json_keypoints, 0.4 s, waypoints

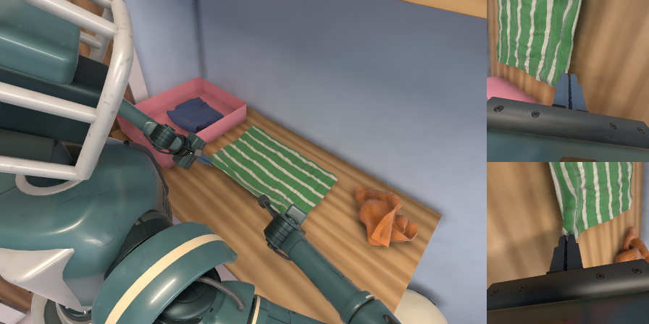R 414 -186 811, 59 18 -78, 80 -1 60, 2. L 408 182 804, 58 -17 -80, -81 1 -59, 2. Base. Camera 29 -351 1475, 50 47 -72, 70 -72 2
{"right": {"points": [342.5, -207.1, 904.9, 405.0, -185.6, 804.2, 422.5, -185.7, 817.4]}, "left": {"points": [338.9, 202.6, 899.4, 399.6, 182.6, 797.3, 417.2, 182.4, 810.2]}, "base": [0.0, 0.0, 0.000]}

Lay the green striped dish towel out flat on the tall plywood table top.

{"right": {"points": [333.6, -206.2, 894.5, 395.6, -185.6, 793.2, 413.0, -185.7, 806.2]}, "left": {"points": [331.0, 202.3, 890.5, 391.6, 182.5, 788.3, 407.9, 182.3, 800.0]}, "base": [0.0, -0.2, 0.000]}
